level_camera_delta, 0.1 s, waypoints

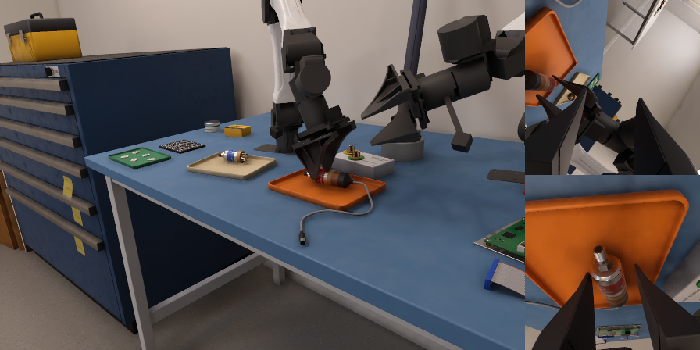R 100 279 811, 30 92 -25, 63 1 78, 48. L 176 162 674, -93 32 17, -36 -88 -30, 56. Camera 308, -2 33 95, 100 7 0

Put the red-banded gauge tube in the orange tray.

R485450510497500499500 L501500501500500500499
